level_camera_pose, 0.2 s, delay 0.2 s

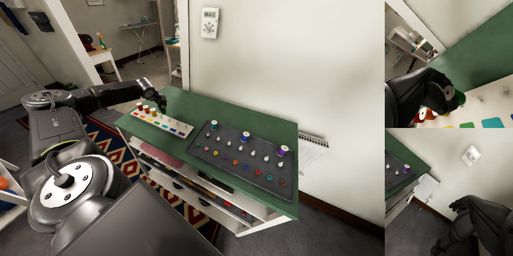R 535 275 -87, 0 100 0, 61 0 79, 81, tips 13 -10 103, 18 89 104, 3 90 105, -11 90 102, -24 88 86. L -173 455 603, 1 100 0, -21 0 -98, 24, tips 13 -21 104, 19 -57 105, 5 -56 105, -9 -36 47, -18 -35 42. Base. Head 38 46. Camera 558, 0 72 70, 100 0 0
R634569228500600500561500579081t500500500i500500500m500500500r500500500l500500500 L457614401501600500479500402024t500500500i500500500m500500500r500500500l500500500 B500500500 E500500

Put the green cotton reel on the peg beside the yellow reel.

L451617403500600500482500402009t501484495i499508498m500510496r500501501 E499500
